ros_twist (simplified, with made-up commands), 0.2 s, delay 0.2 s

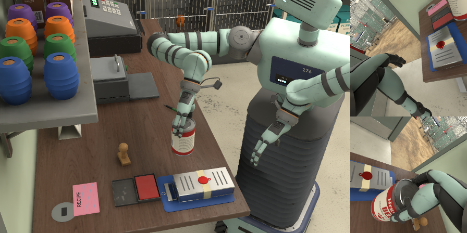R 540 -224 181, 0 -1 -100, 100 9 0, 69, tips 12 -1 105, 19 82 106, 3 80 105. L 498 36 165, 0 0 -100, -97 25 0, 81, tips 13 20 98, 17 -99 98, 4 -100 99. Camera 1409 243 961, -69 -40 -60, -52 85 4

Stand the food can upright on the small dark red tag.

right_twist: {linear: {x: 0.068, y: 0.156, z: -0.012}, angular: {x: -0.03, y: 0.02, z: 0.50}}
right_gripper: {position: 0.054}
right_thumb: {thumb_x: 0.000, thumb_y: 0.000, thumb_z: 0.000}
right_index: {index_x: 0.000, index_y: 0.000, index_z: 0.000}
right_middle: {middle_x: 0.000, middle_y: 0.000, middle_z: 0.000}
left_twist: {linear: {x: 0.000, y: 0.000, z: 0.000}, angular: {x: 0.00, y: 0.00, z: 0.00}}
left_gripper: {position: 0.081}
left_thumb: {thumb_x: 0.000, thumb_y: 0.000, thumb_z: 0.000}
left_index: {index_x: 0.000, index_y: 0.000, index_z: 0.000}
left_middle: {middle_x: 0.000, middle_y: 0.000, middle_z: 0.000}
